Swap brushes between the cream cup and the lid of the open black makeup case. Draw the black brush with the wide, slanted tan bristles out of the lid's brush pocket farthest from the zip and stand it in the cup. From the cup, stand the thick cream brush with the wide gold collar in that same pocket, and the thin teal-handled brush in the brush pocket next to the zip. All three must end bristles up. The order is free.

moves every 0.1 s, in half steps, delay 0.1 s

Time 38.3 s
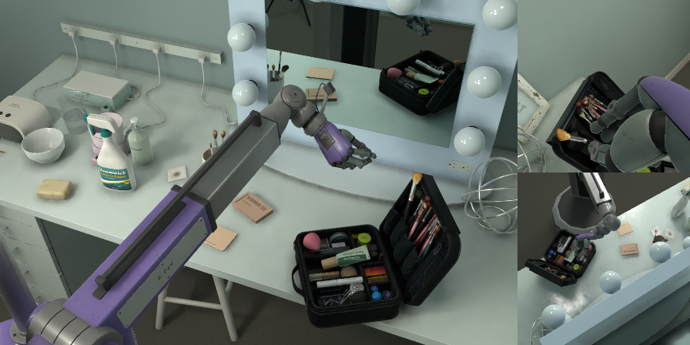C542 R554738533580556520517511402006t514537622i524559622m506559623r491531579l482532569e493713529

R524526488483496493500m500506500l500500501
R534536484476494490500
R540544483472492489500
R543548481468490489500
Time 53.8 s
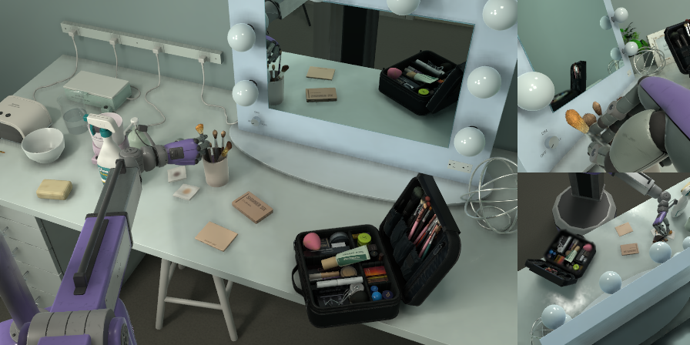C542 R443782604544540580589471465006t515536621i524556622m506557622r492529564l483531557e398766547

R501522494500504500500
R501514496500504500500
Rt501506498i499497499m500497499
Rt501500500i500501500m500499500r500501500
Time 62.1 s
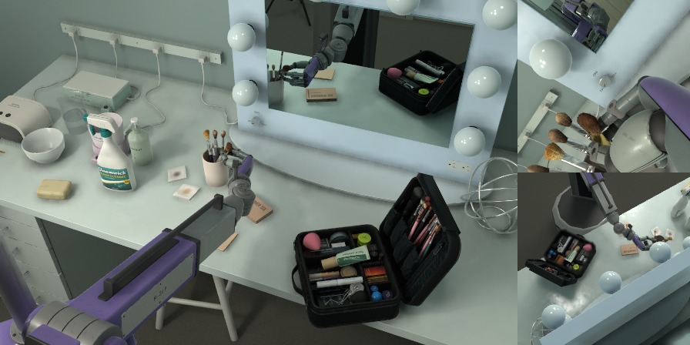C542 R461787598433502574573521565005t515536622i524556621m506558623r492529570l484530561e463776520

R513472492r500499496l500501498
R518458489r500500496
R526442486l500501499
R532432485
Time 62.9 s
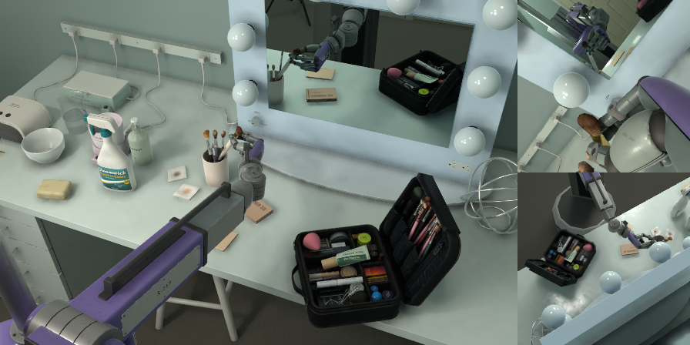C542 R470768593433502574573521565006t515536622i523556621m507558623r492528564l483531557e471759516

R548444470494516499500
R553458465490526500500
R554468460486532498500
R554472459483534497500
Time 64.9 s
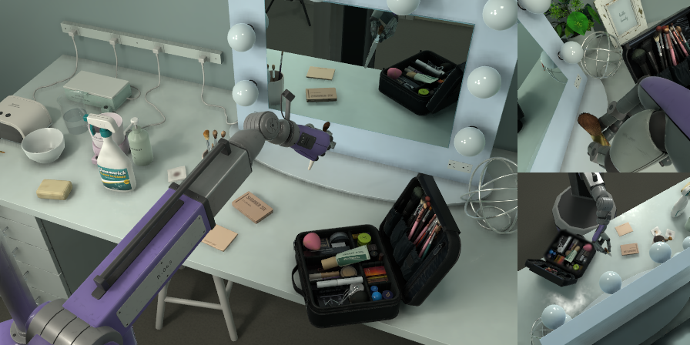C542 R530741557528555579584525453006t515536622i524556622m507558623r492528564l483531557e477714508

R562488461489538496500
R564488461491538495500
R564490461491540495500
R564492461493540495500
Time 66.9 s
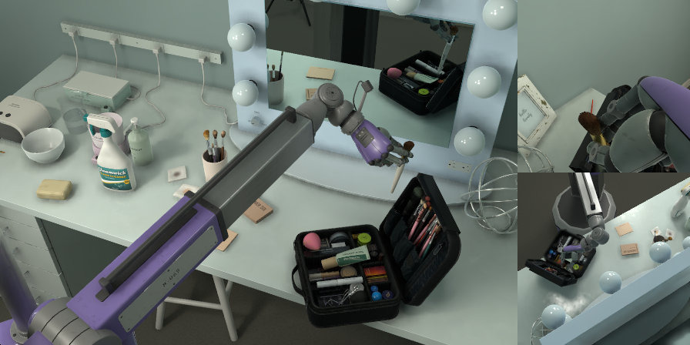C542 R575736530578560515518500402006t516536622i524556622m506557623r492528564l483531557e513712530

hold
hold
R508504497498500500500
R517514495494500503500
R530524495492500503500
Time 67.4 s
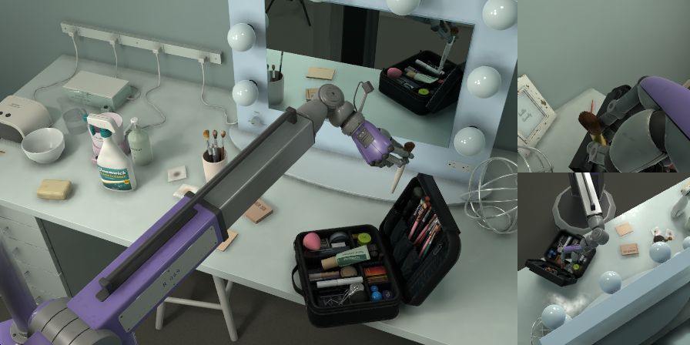C542 R576737529578561514518499402006t516536622i524557622m506557623r492528564l483531557e513712530

R534530496494500503500
R526534498496500503500
R514532498
R501532496
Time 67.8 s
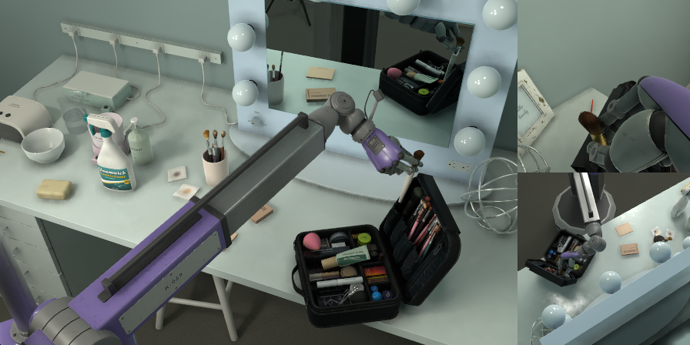C542 R582744529577563512518496402006t516536622i524557622m506557623r492528564l483531557e520718531

R493534495502500498500
R489538494t499510497m500494497
R487542494504500499500
R487548492506500501500
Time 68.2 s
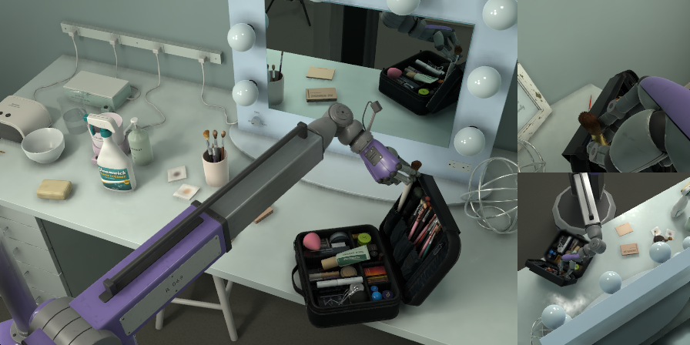C542 R581752529577562512518496402006t516536622i524557622m506557623r492528564l483531557e519725531

R488550492506500501500
R488550490504500499500
R490544491504500499500
R491536493504500499500
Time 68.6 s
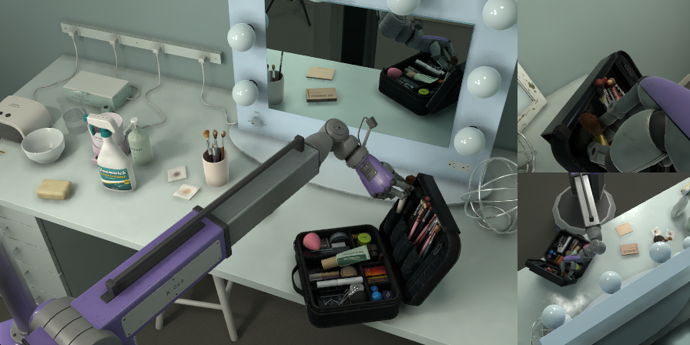C542 R579763527578562514518500402006t515536622i524557622m506557623r492528564l483531557e517734528

R493528493504502499500
R495518495
R497512496502500502500
hold
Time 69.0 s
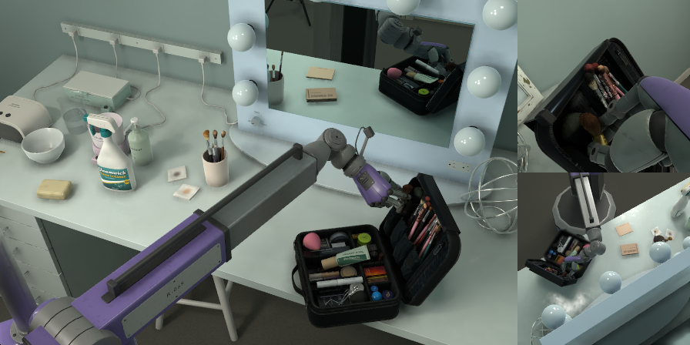C542 R578769527578561515517502402006t515536622i524557622m506557623r492528564l483531557e515739527

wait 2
Rt500505499i500498500m500496499r500500499
Rt501500500i500501500m500499500r500500501
Rt500499500m500501500r499500500
Ri500501500r500500499
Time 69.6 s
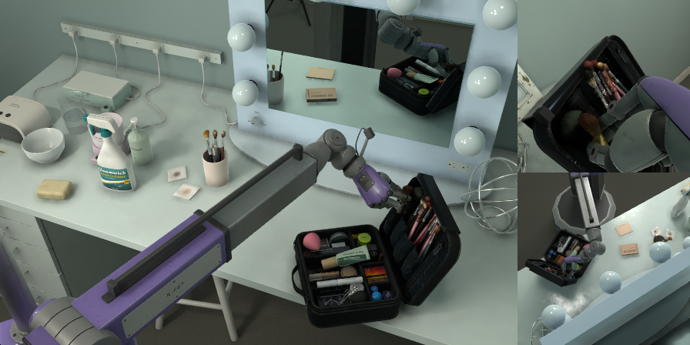C542 R578770527577561515518502402008t516535623i524558622m507558623r493528564l483531557e515740527

Rt499500500i500501500m500501500r500500499
Rt500499500i500502500m500501500
Rt500495499i500506500m500505499r500500501
Rt500494499i500508500m500507499r499501505l499501504
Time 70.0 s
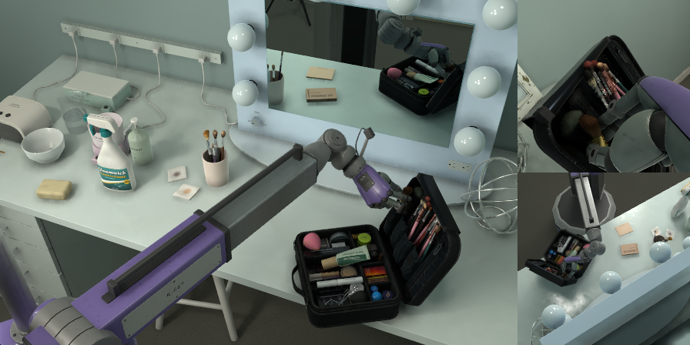C542 R578770527577561515518502402010t515533623i524559622m507560623r493528564l483531557e515740527

Ri500507501m500506500r499501505l500500506
Rt500498500r499503507l500500509
R495496497r500502507l500500506
R489492496i500499500r500501507
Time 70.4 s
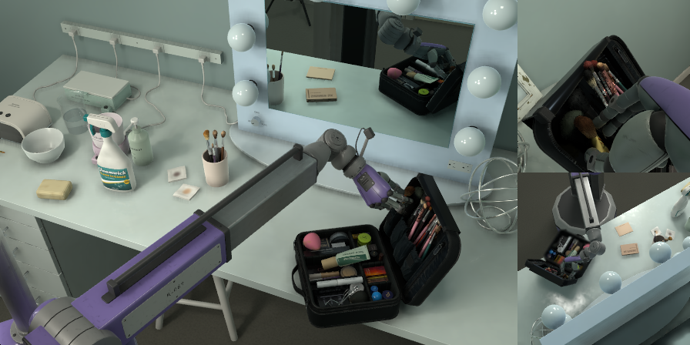C542 R578770527577561515518502402023t515528622i524567623m507566623r492530572l482531564e515740527

R481482493i500499500l500501502
R470474491500498498500l500501505
R462464490500494498500
R454456490502486500500
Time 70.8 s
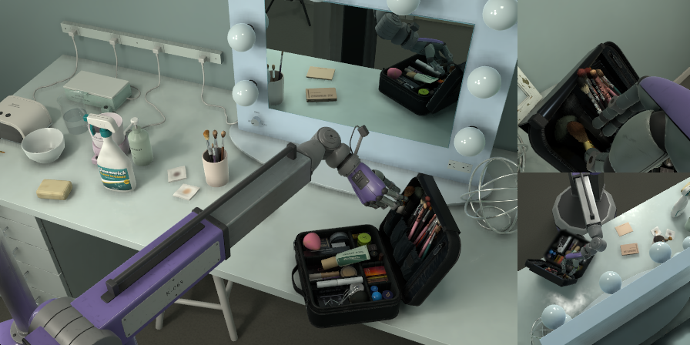C542 R573766526578561516519502402023t515528622i524566623m507566623r492531578l482532569e512737526

R451450488502478500500
R449448486500472500500
R451448488500470500500
R454450491500470500500
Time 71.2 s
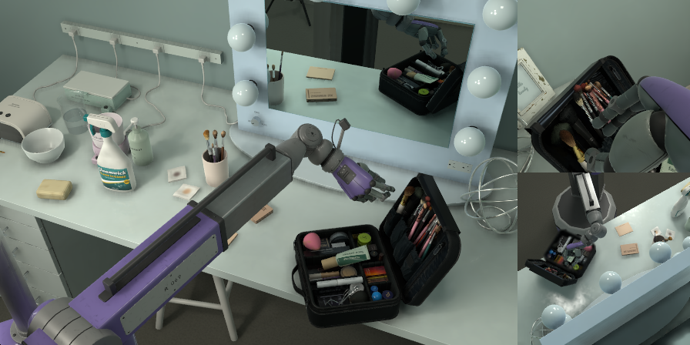C542 R563756524574561529535503406023t515528622i524566623m507566623r492531578l482532570e500729517

R462458492500474500500
R472470492500482500500
R485482494500490500500
hold
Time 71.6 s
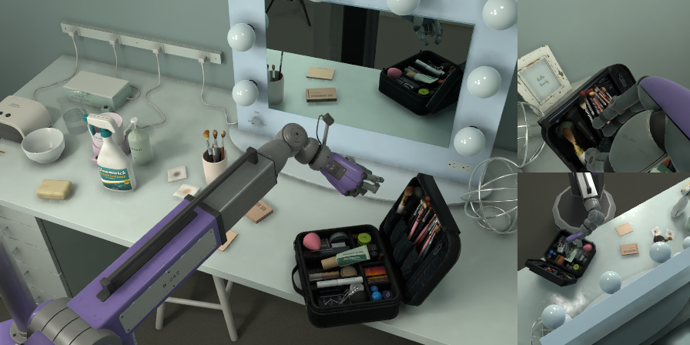C542 R556749524568561540549503413023t515528622i524566623m507566623r492531578l482532570e491722507

hold
R500498498
hold
hold
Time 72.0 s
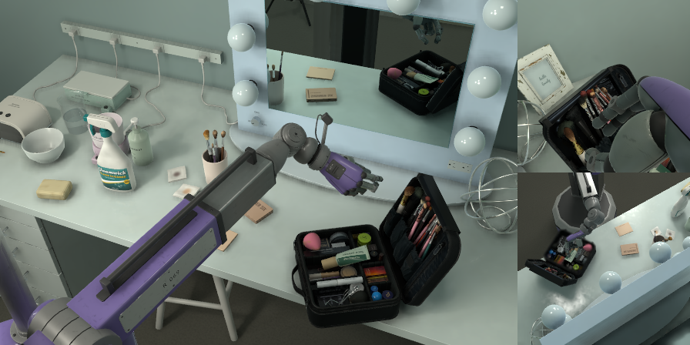C542 R556748524568561541550502413023t515528622i524566623m507566623r492531578l482532570e490722507

hold
hold
hold
hold
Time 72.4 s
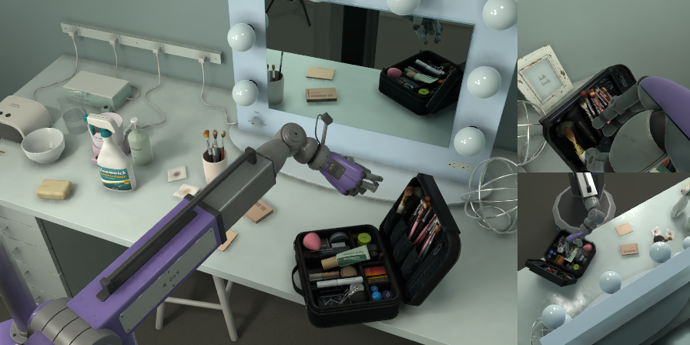C542 R556748524568561541550502413023t515528622i524566623m507566623r492531578l482532570e490722507

done
